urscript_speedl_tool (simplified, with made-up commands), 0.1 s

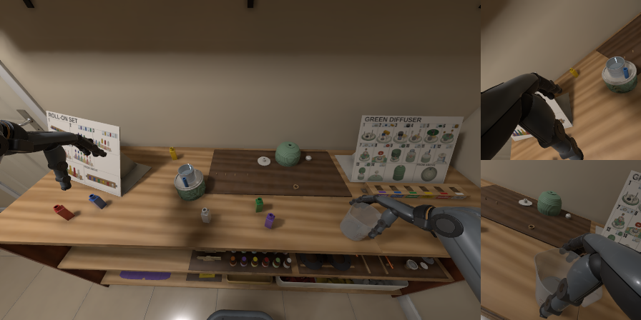R 407 509 264, -36 93 1, 3 0 100, 91, tips 18 -6 124, 29 104 123, 6 99 126, -17 100 121. L -417 312 306, -1 100 0, -3 0 -100, 96, tips 17 13 122, 29 -106 123, 6 -107 125, -18 -107 121. Base. Head 2 43. Camera 604, 0 68 73, 100 0 0

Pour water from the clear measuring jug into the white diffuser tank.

right: speedl(in_tool([0.000, 0.000, 0.000, 0.00, 0.00, 0.00]), a=5)
right: rq_move(45)
right: set_thumb([0.000, -0.111, -0.020])
right: set_index([-0.020, 0.077, -0.020])
right: set_middle([0.020, 0.060, 0.000])
right: set_ring([0.000, 0.000, 0.000])
left: speedl(in_tool([0.000, 0.000, 0.000, 0.00, 0.00, 0.00]), a=5)
left: rq_move(0)
left: set_thumb([0.000, 0.000, 0.000])
left: set_index([0.000, 0.000, 0.000])
left: set_middle([0.000, 0.000, 0.000])
left: set_ring([0.000, 0.000, 0.000])
set_base([0.000, 0.000, 0.00])
set_head([0.00, 0.00])
